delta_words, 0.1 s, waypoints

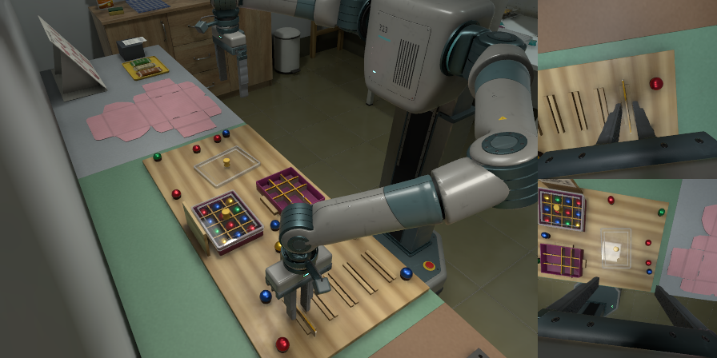R -127 525 1089, 0 100 0, -53 0 85, 128. L 42 753 452, 1 100 0, -85 1 -53, 26. Base. Camera 791, -2 64 77, 100 3 0

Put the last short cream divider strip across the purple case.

R right 0 tipaway 0 L right 0 cw 1 close 26 B500500500
